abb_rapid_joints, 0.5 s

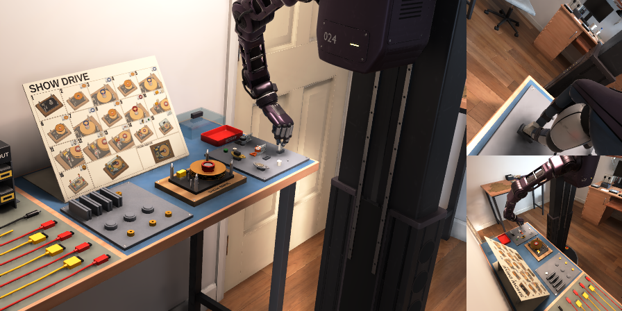R joints -36 63 -78 49 14 54 -36, -166 -428 42, 0 0 -100, -18 98 0, 0, tips 13 33 104, 14 47 105, 5 37 55, -8 34 50, -18 33 45. Torso joints 914. Base. Camera 1024 763 754, -59 -69 -41, -78 63 6
MoveAbsJ [-35.9,63.1,-78.5,48.7,13.8,54.1,-36.3], vmax, fine, tool0;
g_MoveTo 0.0;
Set_thumb [12.6,33.1,104.1];
Set_index [14.1,46.9,104.8];
Set_middle [5.1,36.7,55.4];
Set_ring [-8.1,33.7,49.7];
Set_little [-17.7,32.7,44.8];
Set_torso [914.3];
Set_base [0.0,0.0,0.0];

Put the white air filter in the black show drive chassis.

MoveAbsJ [-38.7,79.4,-75.4,72.7,16.8,46.1,-36.8], vmax, fine, tool0;
Set_thumb [13.5,43.2,100.6];
Set_index [15.5,36.9,101.0];
Set_middle [5.1,37.2,53.8];
Set_ring [-8.1,34.3,48.2];
Set_little [-17.7,33.7,43.5];
Set_base [0.0,-0.1,0.0];
